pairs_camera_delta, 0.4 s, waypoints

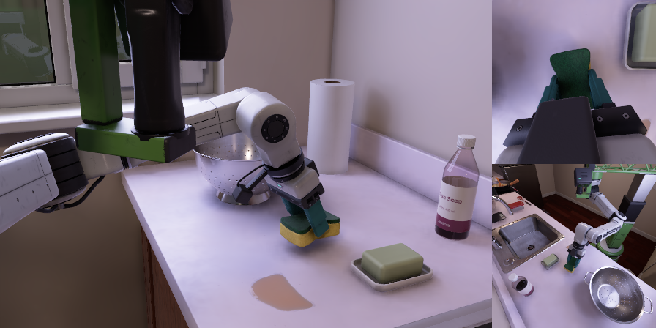R 115 103 860, 37 76 53, 55 28 -79, 48. Camera 430, 1 -94 -33

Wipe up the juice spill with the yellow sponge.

position x=-72 y=+20 z=-45 rotation rx=-0.4 ry=+0.4 rz=+0.3 grip=-2
